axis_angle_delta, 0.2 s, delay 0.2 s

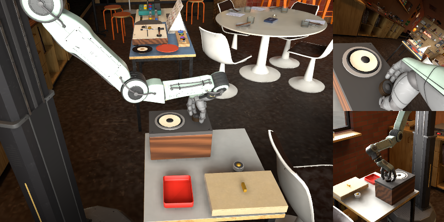R 519 333 184, 0 0 -100, -62 79 0, 55, tips 19 19 148, 31 93 150, 8 93 150, -13 49 76. Base. Camera 635 -794 942, -19 82 -54, 98 22 -2

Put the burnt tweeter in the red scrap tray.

position: 0.0 0.0 -0.1; rotation: 0.01 -0.01 -1.00 31.1; gripper: 5.5; thumb: 0.0 0.0 0.0; index: 0.0 0.1 0.0; middle: 0.0 0.1 0.0; ring: 0.0 0.0 0.3
base: 0.0 0.0 0.0
